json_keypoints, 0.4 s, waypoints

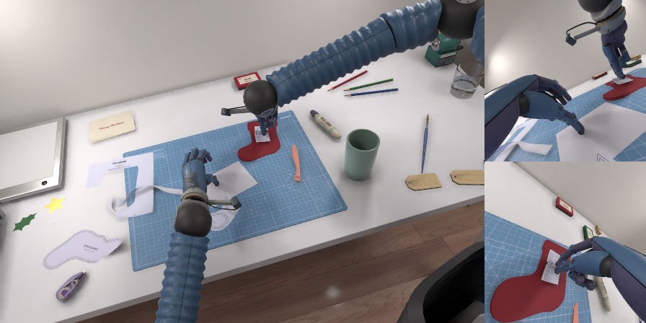R 827 37 33, -1 1 -100, 74 -67 -1, 0, tips 19 49 143, 25 61 145, 5 24 83, -9 23 72. L 781 248 39, 50 -49 -71, -77 12 -63, 55, tips 15 -7 144, 23 -76 142, 6 -77 142, -10 -77 137. Camera 102 472 850, 60 -29 -74, -52 -85 -9
{"right": {"points": [827.9, 36.1, 153.2, 819.5, 44.0, 33.4, 834.3, 30.5, 33.1], "thumb": [19.0, 49.2, 143.4], "index": [24.6, 61.1, 144.7], "middle": [4.7, 24.2, 82.8], "ring": [-8.5, 23.4, 71.7]}, "left": {"points": [720.2, 306.9, 124.4, 751.9, 252.3, 15.8, 809.4, 243.6, 62.5], "thumb": [15.1, -6.7, 143.6], "index": [23.0, -76.0, 142.0], "middle": [5.9, -76.6, 141.9], "ring": [-10.4, -77.1, 137.5]}}

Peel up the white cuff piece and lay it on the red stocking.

{"right": {"points": [829.1, 36.2, 151.4, 820.6, 44.0, 31.5, 835.3, 30.5, 31.3], "thumb": [22.2, 63.9, 139.7], "index": [22.6, 51.8, 142.0], "middle": [4.7, 24.0, 82.6], "ring": [-8.7, 22.8, 71.1]}, "left": {"points": [720.2, 305.7, 118.4, 750.2, 251.0, 8.3, 811.9, 242.0, 58.9], "thumb": [15.0, 4.8, 139.7], "index": [22.9, -76.1, 142.0], "middle": [5.8, -76.9, 141.9], "ring": [-10.4, -76.9, 137.4]}}
